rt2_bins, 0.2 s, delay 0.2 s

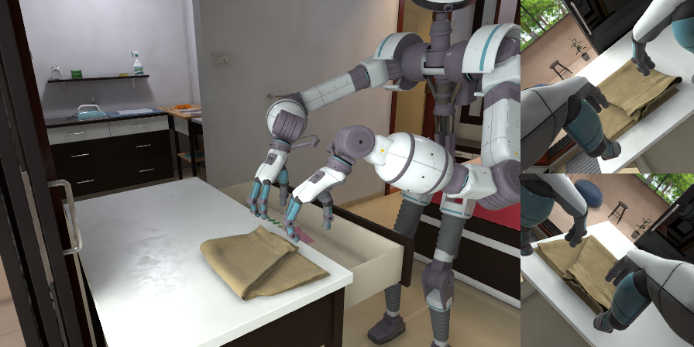R 807 -12 968, -4 -1 -100, 96 26 -4, 80, tips 21 8 153, 30 108 155, 5 108 155. L 807 161 964, -3 -1 -100, -98 17 3, 79, tips 21 -8 153, 30 -108 155, 6 -108 155. Base. Camera 1381 821 1394, -51 -80 -30, -84 55 -3

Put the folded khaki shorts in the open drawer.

0 128 128 128 128 128 128 83 128 128 128 128 128 128 128 128 128 128 128 128 128 128 128 84 128 128 128 128 128 128 128 128 128 127 137 128
